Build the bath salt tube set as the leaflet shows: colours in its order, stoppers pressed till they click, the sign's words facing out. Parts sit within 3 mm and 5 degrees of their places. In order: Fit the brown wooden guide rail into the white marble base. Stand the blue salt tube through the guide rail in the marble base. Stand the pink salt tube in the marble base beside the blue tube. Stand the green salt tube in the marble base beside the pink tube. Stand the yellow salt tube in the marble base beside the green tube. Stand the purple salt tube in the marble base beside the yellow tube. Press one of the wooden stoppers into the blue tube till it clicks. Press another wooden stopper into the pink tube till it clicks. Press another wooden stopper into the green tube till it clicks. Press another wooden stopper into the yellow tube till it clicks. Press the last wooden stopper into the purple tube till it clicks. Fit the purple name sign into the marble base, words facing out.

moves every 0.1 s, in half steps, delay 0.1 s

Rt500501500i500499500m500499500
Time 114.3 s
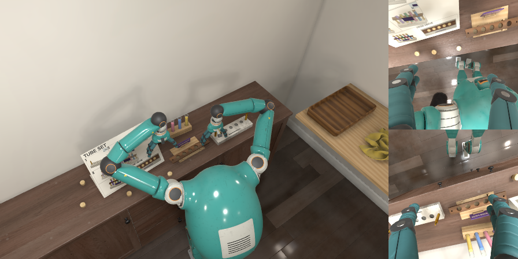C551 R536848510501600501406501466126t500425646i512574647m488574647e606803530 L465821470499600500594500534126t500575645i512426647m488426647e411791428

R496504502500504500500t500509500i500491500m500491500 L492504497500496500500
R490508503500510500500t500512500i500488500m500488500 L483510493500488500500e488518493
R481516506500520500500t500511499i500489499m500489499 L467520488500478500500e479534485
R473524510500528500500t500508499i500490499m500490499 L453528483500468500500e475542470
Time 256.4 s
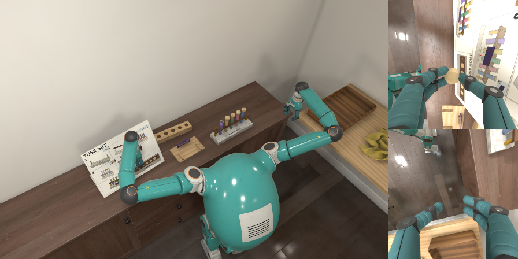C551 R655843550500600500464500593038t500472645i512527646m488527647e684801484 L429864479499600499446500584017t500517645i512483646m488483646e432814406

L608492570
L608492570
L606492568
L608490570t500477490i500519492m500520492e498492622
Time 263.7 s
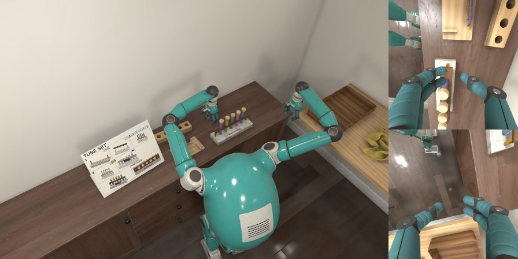C551 R655843550500600500464500593038t500472645i512527646m488527647e684801484 L530856551501600499445502583026t500523645i512479646m488480647e472808505

L411550472t500492497i500506498m500506498
L411550472502498501500t500501501i500498501m500499501
L411552472i500499501
L412550473500498500500
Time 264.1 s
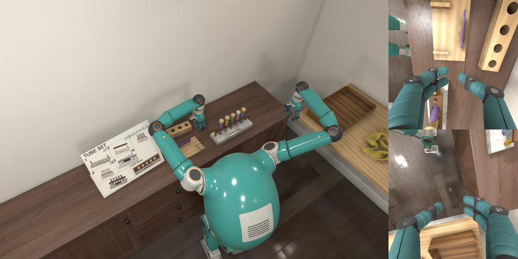C551 R655843550500600500464500593038t500472645i512527646m488527647e684801484 L511867545500600500444500583017t500517644i512483645m488484646e454814497

L418546475500498500500e444516448
L429542478
L448530483500498503500
L466520489
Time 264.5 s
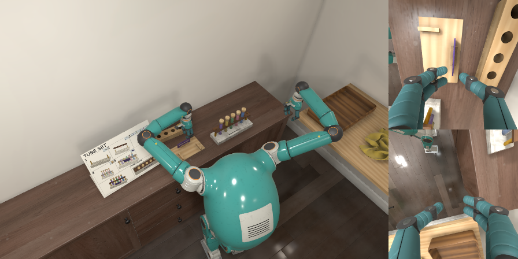C551 R655842550500600500464500593038t500472645i512527646m488527647e684800484 L493877539501600500443500582022t500520645i512481647m488481647e441818485

L484508495
hold
hold
hold
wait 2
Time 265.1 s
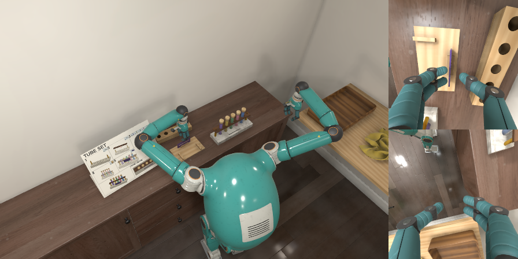C551 R655843550500600500464500593038t500472645i512527646m488527647e684800484 L489880538499600500442499582022t500520645i512481647m488481647e439819482

hold
L502510497
L505522494500502500500
L505530494
L505534494501502498500
L504534495
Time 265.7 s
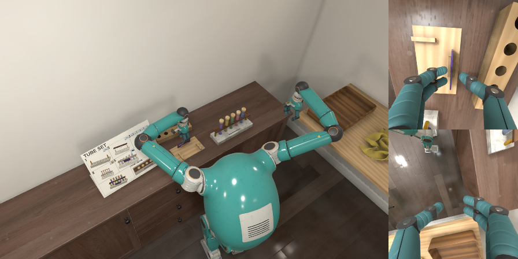C551 R655843550500600500464500593038t500472645i512527646m488527647e684800484 L489884537499600500443500582022t500520645i512481647m488481647e439821483

L501530498t500496500i500504500m500505500
L502526501t500495500i500505500
L500522500t500495500i500505500m500506500
L500514500t500495500i500505500m500506500
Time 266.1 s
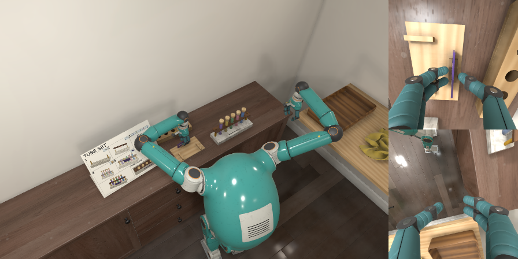C551 R655843550500600500464500593038t500472645i512527646m488527647e684800484 L490890536500600501444499583016t500517645i512484647m488485647e438824483

Lt500495500i500505500m500506500
Lt500495500i500505500m500506500
Lt500495500i500505500m500506500
Lt500495500i500505500
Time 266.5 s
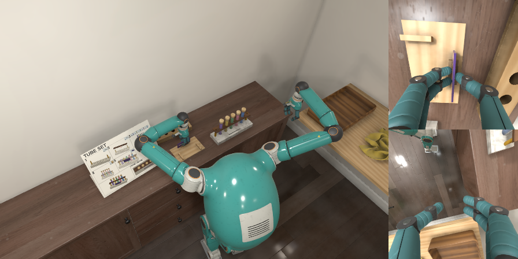C551 R655843550500600500464500593038t500472645i512527646m488527647e684800484 L490892536500600501444500583004t500511645i512490647m488491647e438825483

Lt500499500i500501500m500502499
Lt500496498i500502499m500504498
Li500502498
hold
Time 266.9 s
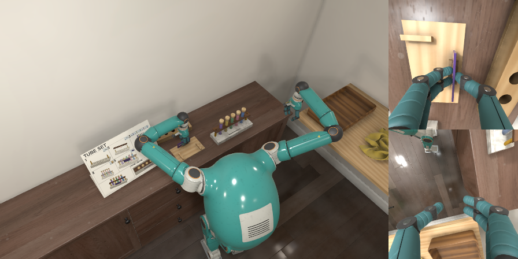C551 R655843550500600500464500593038t500472645i512527646m488527647e684800484 L490892536500600501444500583001t500510646i512491647m488492647e438825483

Lt500497498
L500498500
L500486500
L503468500
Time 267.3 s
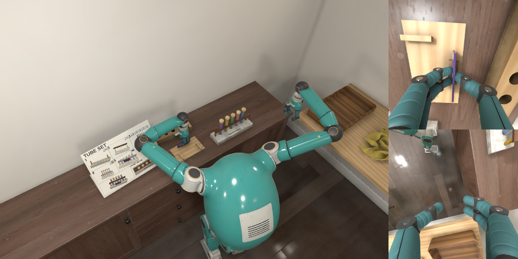C551 R655843550500600500464500593038t500472645i512527646m488527647e684800484 L490892536500600501444500583001t500510645i512492646m488492647e438825483

L522452494502500501500
L544448488503500502500
L575462481506502505500e533468530
L598480477507502508500
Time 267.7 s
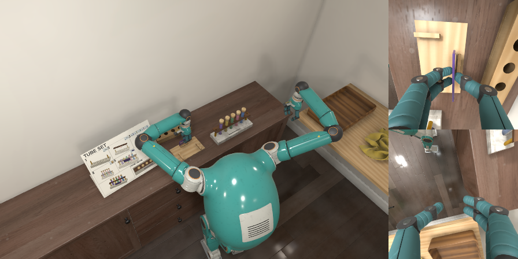C551 R655843550500600500464500593038t500472645i512527646m488527647e684800484 L495883535499600502444498583001t500510645i512491646m488492647e440821484

L609488472508500509500
L611488474511500506500
L609492475511500506500
L609492480510500507500
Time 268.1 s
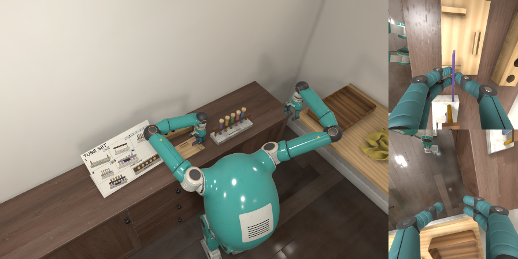C551 R655843551500600500464500593038t500472645i512527646m488527647e684801484 L517879530494599509445489583001t500510645i512491646m488492647e452816495

L610492491510502507500
L610494504511502506500
L609496518511500506500
L604498532511500506500
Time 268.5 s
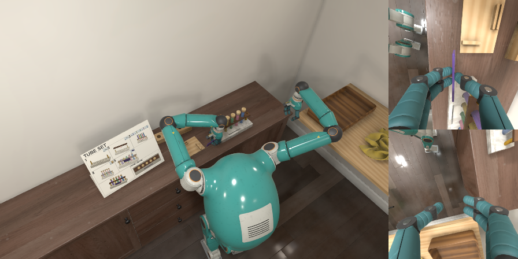C551 R655843550500600500464500593038t500472645i512527646m488527647e684801484 L540878528488598517446480582001t500510645i512491646m488492647e474812508

L600498544511502506500
L596500553511502506500e610492514
L591504559512500507500e610502508
L584510564512502507500e602512502
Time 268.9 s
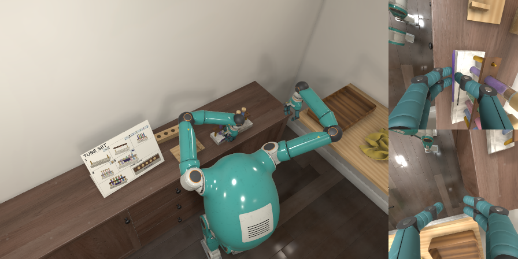C551 R655843550500600500464500593038t500472645i512527646m488527647e684801484 L562877537483596524448471580001t500510645i512491646m488492647e499811513

L566524568509502504500
L547528571506500502500
L526528555504500501500
L512522537
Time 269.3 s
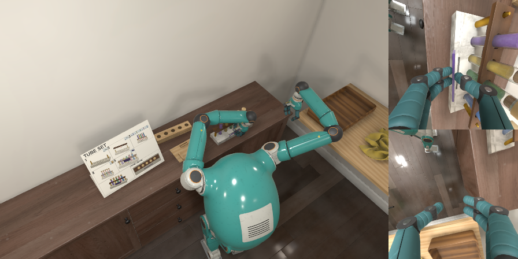C551 R655843550500600500464500593038t500472645i512527646m488527647e684801484 L577881551479593530449464578001t500510645i512491646m488492647e518815513

L503512520
hold
hold
hold
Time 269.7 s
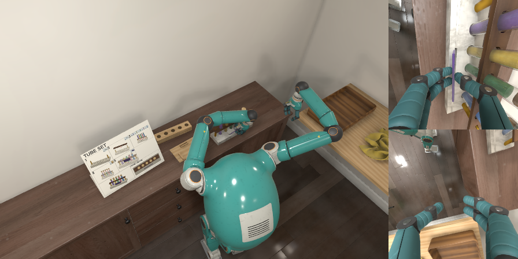C551 R655843550500600500464500593038t500472645i512527646m488527647e684801484 L579884556479593531450463578001t500510645i512491646m488492647e521818513

hold
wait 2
L497500500502504497500
L496502499504508495500
L494502501504510495500
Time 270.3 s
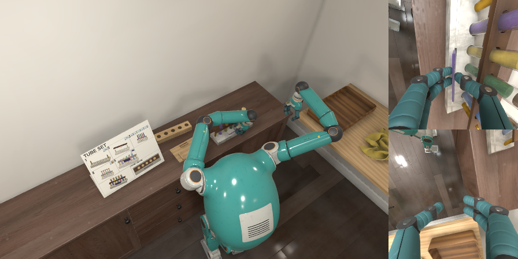C551 R655843550500600500464500593038t500472645i512527646m488527647e684801484 L578884556481593532450463578001t500510645i512491646m488492647e520818514

L494502501502510497500
hold
L497502500
L500504500
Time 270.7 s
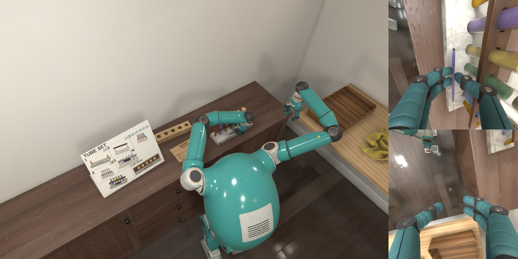C551 R655843550500600500464500593038t500472645i512527646m488527647e684801484 L578885556485593535454462581001t500510645i512491646m488492647e516818514

L500504500
L500504500
L500504500
L500504500
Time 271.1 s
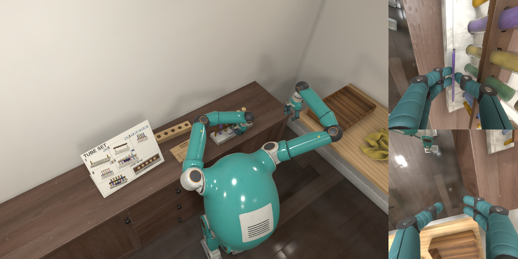C551 R655843550500600500464500593038t500472645i512527646m488527647e684801484 L577886556485593535454462581001t500510645i512491646m488492647e516818514

Lt500497499i500501500m500505498
L499504502
L499504502
L499506502500498503500
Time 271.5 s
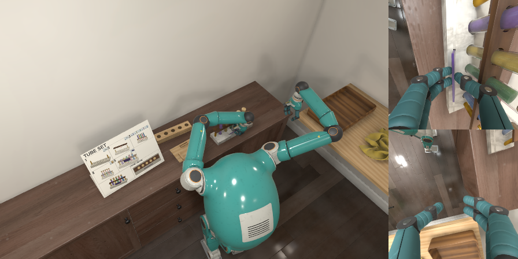C551 R655843550500600500464500593038t500472645i512527646m488527647e684801484 L577886556485593535454462581001t500510645i512491647m488493647e516819515

L499506502501498506500
L500504503502498507500
L500504503505498506500
L499506502508500506500
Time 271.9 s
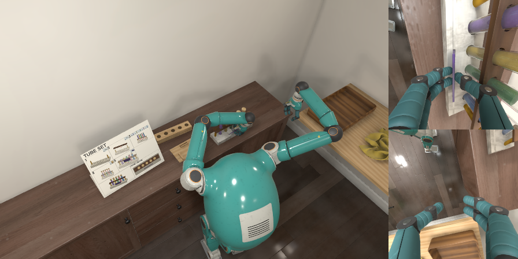C551 R655843550500600500464500593038t500472645i512527646m488527647e684801484 L577887557482592535455460580001t500510645i512491647m488493647e518819514

L498506503508500506500
L498504503511500506500
L498504503512500507500
L498504503510500507500
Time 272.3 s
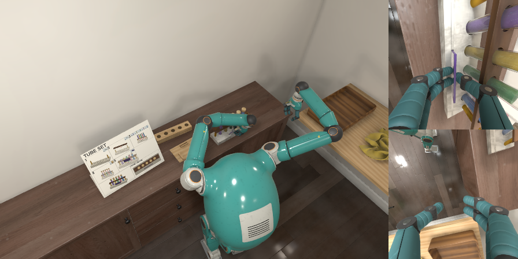C551 R655843550500600500464500593038t500472645i512527646m488527647e684801484 L577888557478588541456453577001t500510646i512491647m488493647e520818514

L498504503508500506500
L499504504509500504500m500503499
L500504503509500504500
L499504502508500506500
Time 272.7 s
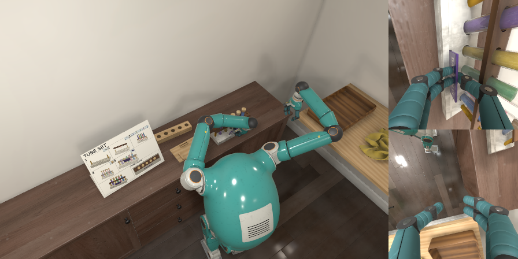C551 R655843550500600500464500593038t500472645i512527646m488527647e684801484 L577889558474584547459446573002t500511646i512491647m488493647e522818513

L499504502506498505500
hold
hold
hold
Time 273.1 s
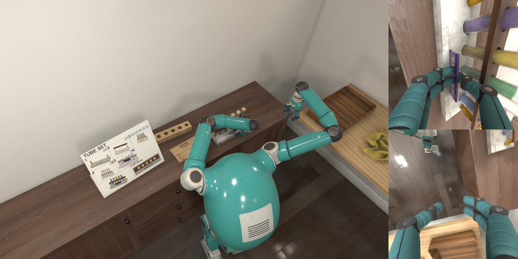C551 R655843550500600500464500593038t500472645i512527646m488527647e684801484 L577889558471581550460442571003t500512646i512491647m488493647e524818513

hold
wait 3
L499496502505496504500t500497499i500501500m500501500
L499492502511494506500t500500501i500501500m500501500
L498492503512494507500t500502500i500499500m500499500
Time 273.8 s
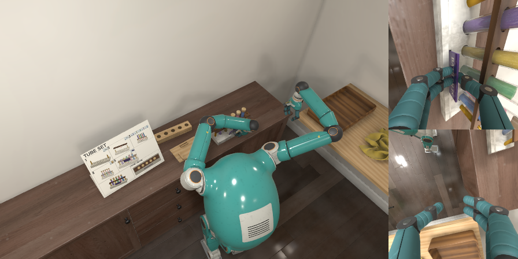C551 R655843550500600500464500593038t500472645i512527646m488527647e684801484 L577889558470581551460441570003t500512646i512491647m488492647e525818512

L498492503512494507500t500502499i500497499m500498499
L498494503513496510500t500503498i500496499m500497499
L499498502513498510500t500505499i500494500m500494499
L499500502509500504500t500504499i500495500m500494499
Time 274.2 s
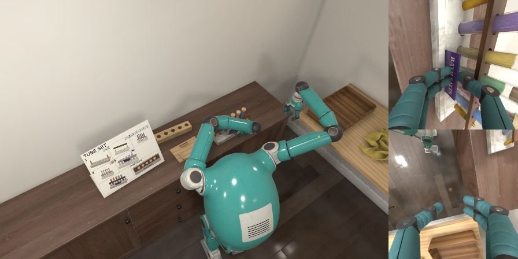C551 R655843550500600500464500593038t500472645i512527646m488527647e684801484 L576887559464574557461432562011t500516646i512488646m488488647e529817511

Lt500502499i500498500
L500500500t500499500m500499500
hold
hold
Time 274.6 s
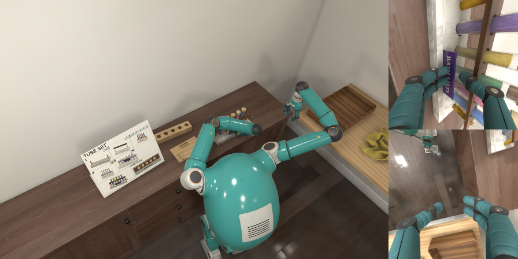C551 R655843550500600500464500593038t500472645i512527646m488527647e684801484 L576887559462571560462429559019t500519645i512484647m488483646e530817511

Lt500499500
hold
L504496495
L507488488499500502500
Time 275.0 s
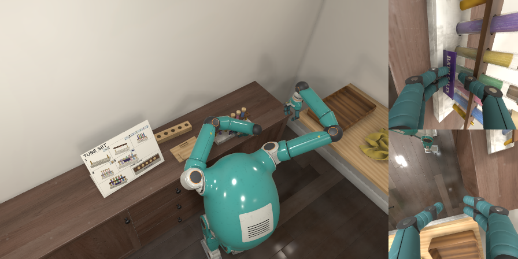C551 R655843550500600500464500593038t500472645i512527646m488527647e684801484 L576887559462571560462429560017t500518646i512484646m488483646e530817511

L514476478
L520464470
L523458467495500496500t500508500i500491500m500492500
L520460470488500493500t500517500i500483500m500483500
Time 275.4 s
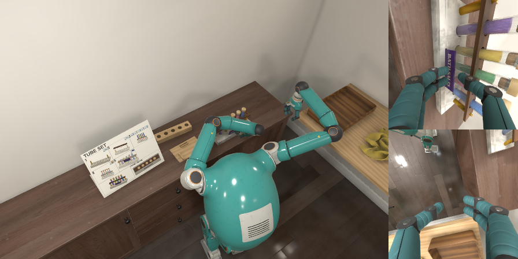C551 R655843550500600500464500593038t500472645i512527646m488527647e684801484 L579882555462571560462429560017t500518646i512484646m488483646e532814509

L517460475481500488500t500518500i500482500m500482500
L517460478475500483500
L516462482473500482500
L515468484475500483500
